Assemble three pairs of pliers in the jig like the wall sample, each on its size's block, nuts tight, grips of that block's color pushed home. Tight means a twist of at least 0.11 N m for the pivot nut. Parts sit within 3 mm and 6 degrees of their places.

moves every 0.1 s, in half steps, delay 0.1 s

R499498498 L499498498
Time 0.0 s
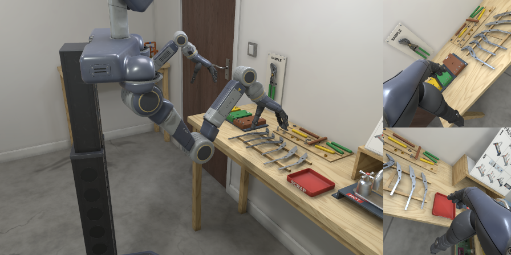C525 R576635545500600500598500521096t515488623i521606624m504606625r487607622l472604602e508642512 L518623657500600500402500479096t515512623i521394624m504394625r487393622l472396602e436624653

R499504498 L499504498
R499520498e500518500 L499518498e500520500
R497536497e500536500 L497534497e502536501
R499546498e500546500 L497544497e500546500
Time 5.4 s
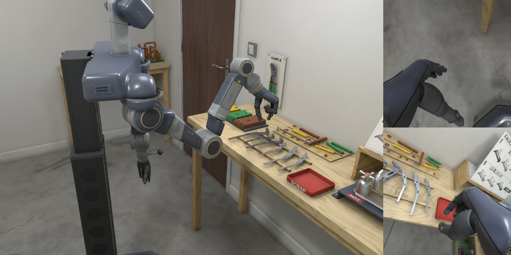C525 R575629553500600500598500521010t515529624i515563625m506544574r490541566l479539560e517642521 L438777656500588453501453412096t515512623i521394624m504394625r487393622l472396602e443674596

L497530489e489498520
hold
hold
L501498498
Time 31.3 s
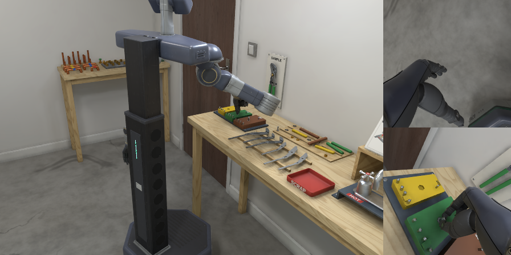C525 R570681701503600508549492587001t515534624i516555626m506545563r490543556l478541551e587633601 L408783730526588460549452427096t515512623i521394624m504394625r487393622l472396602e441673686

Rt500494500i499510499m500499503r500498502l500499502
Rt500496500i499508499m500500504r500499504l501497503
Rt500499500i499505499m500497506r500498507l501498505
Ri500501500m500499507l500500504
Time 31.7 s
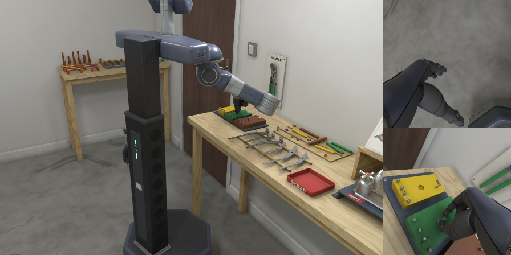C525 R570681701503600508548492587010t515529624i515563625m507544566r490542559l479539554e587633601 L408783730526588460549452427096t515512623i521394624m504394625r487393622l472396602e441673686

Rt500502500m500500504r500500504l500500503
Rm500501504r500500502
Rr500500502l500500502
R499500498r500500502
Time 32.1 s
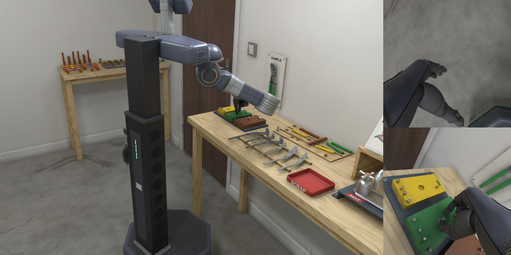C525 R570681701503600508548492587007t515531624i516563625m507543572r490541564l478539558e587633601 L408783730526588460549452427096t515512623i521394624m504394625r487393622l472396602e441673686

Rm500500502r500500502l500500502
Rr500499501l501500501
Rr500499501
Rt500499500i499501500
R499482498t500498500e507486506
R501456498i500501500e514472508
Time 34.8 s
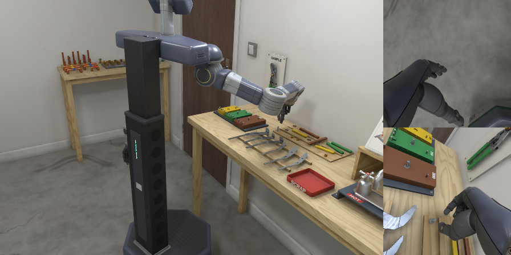C525 R620676658500600500494500600009t515529624i515564625m507543574r490540566l479539559e584619567 L408783730526588460549452427096t515512623i521394624m504394625r487393622l472396602e441673685

hold
hold
hold
hold
R496502499
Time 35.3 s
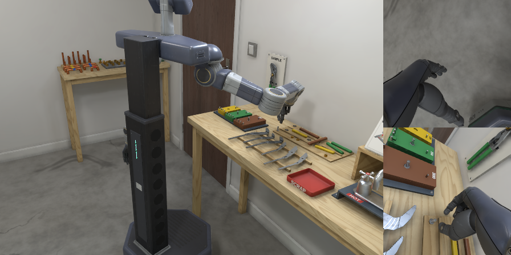C525 R620677658500600500494500600009t515529624i515564625m507543574r490540566l479539559e584619567 L408783730526588460549452427096t515512623i521394624m504394625r487393622l472396602e441673686

R492520498
R488538499
R490544499
R496538499
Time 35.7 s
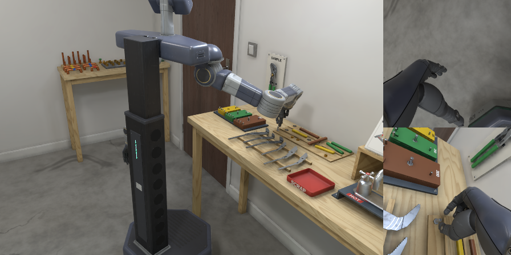C525 R618683658500600500494500600009t515529624i515564625m507543574r490540566l479539559e582623567 L408783730526588460549452427096t515512623i521394624m504394625r487393622l472396602e441673686

R499522498
hold
hold
R498498499t500504500i500496500
Rt500505500i500495500
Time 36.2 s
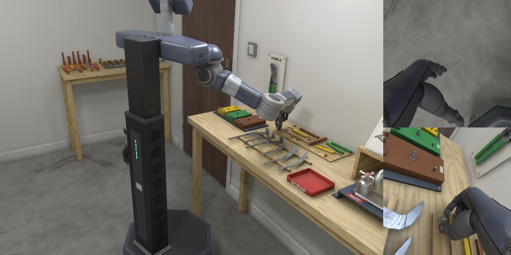C525 R618686658500600500494500600009t515529624i515564625m507543574r490540566l479539559e582624568 L408783730526588460549452427096t515512623i521394624m504394625r487393622l472396602e441673685

Rt500505500i500495500
Rt500504500i500495500
Rt500504500i501495500
Rt500504500i501495500
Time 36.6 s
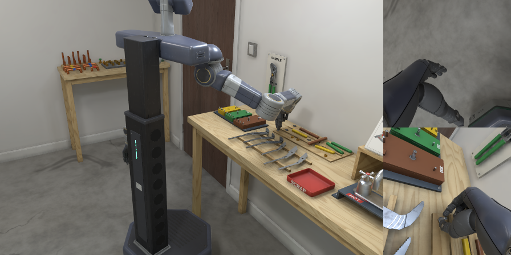C525 R618686658500600500494500600000t515535624i516557626m507543574r490540566l479539559e582624568 L408783730526588460549452427096t515512623i521394624m504394625r487393622l472396602e441673686

Rt500505500i501494500
Rt500503499i500496499
Rt501507497i501492496m500500498r500501498l500500498
Rt502511495i502488494m500500497r500500497
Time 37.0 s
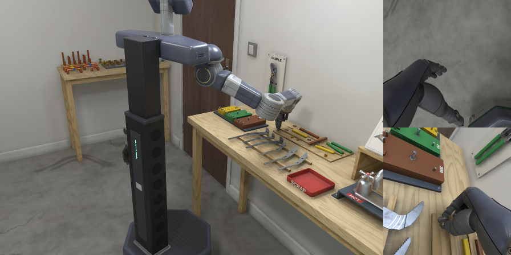C525 R618686658500600500494500600000t515536625i516555626m507543574r490540566l479539559e582624568 L408783730526588460549452427096t515512623i521394624m504394625r487393622l472396602e441673685

Ri502490495m500500497l501500497
Rt501514496i502488496m500500497r500500497
Rt501513497m500500497r500500497l501500498
Rt501512497m500500497r500500497l500500498
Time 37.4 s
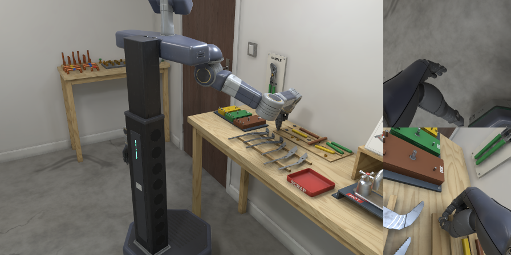C525 R618686658500600500494500600000t515538624i516555626m507543570r490540562l479539556e582624568 L408783730526588460549452427096t515512623i521394624m504394625r487393622l472396602e441673686

hold
Ri502486495m500500497r500500497l500500498
hold
R498494499t502512496m500500497r500501497l500501498
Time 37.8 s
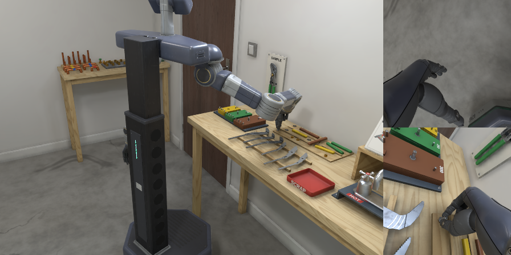C525 R618686658500600500494500600000t514538624i516555626m507543566r491540559l479540554e582624568 L408783730526588460549452427096t515512623i521394624m504394625r487393622l472396602e441673686

R498472499e505480495
R495446503m500501498l500501498e510466494
R476434519m500501498r499501499e513462499
R456434540e516462508
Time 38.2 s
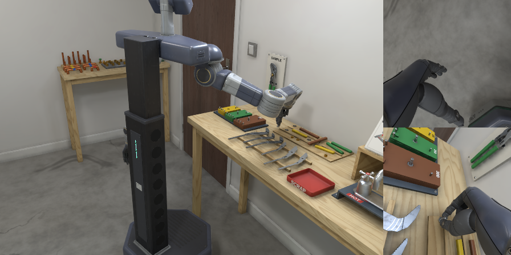C525 R616677660500600500494500600000t515538624i516555626m507544564r490541557l479541552e583619567 L408783730526588460549452427096t515512623i521394624m504394625r487393622l472396602e441673686

R441452559500504500500e520468520
R432474569502508501500m500501499r500502499l500501499e521476530
R427488572502512501500
R427494572502514501500
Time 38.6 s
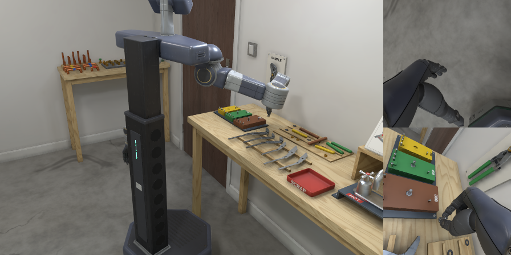C525 R603670674500600500499500600000t515538624i516555626m507545563r490543556l478542551e588612573 L408783730526588460549452427096t515512623i521394624m504394625r487393622l472396602e441673686

R427498572504516501500
R427500572504518499500e522488564
R427498572504518499500e521492570
R427498574504518501500e516504579
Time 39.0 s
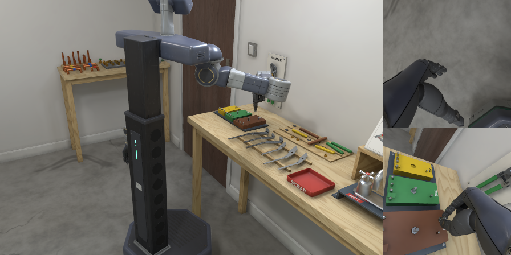C525 R588670690501600503511497599000t515538624i516555626m507545563r490543556l478542550e593610586 L408783730526588460549452427096t515512623i521394624m504394625r487393622l472396602e441673685

R427500572504520501500
R427498572504520499500
R427498572502518499500e497524597
R430500570502516499500e490518601
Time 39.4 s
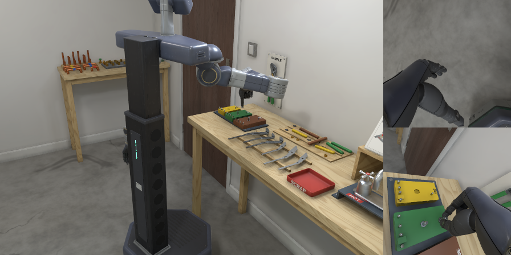C525 R570670709502600504526495596000t515538624i516555626m507545563r490543556l478542550e594615606 L408783730526588460549452427096t515512623i521394624m504394625r487393622l472396602e441673685

R432506569502514501500e483520597
R436514562502512501500e477522589
R454526542e478524560
R475530522e483522533
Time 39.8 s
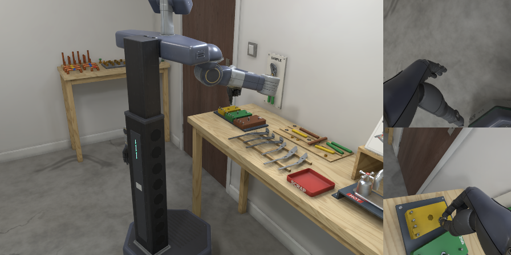C525 R559673720502600505532495594000t515538624i516555626m507545563r490543556l478542550e590619624 L408783730526588460549452427096t515512623i521394624m504394625r487393622l472396602e441673686

R490522508e493512513
Rt503512496
hold
hold
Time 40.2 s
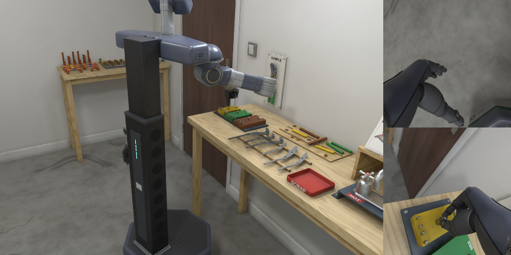C525 R558676721502600505532495594000t515538624i516555626m507545563r490543556l478542550e589621626 L408783730526588460549452427096t515512623i521394624m504394625r487393622l472396602e441673685

hold
hold
R501498496
R501496496
hold
